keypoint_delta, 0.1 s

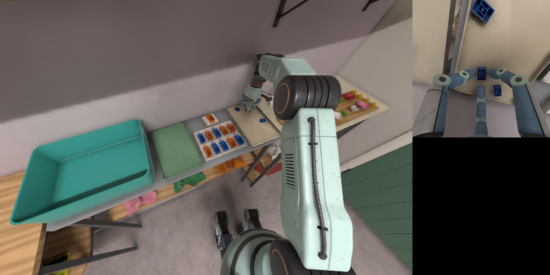R 244 559 590, 0 100 0, -98 0 -21, 32, tips 0 -24 147, 21 12 147, -21 12 146. Camera 592, 0 83 56, 100 0 0

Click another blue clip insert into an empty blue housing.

R500508500496500498504500500t500504499i496497498m502499499
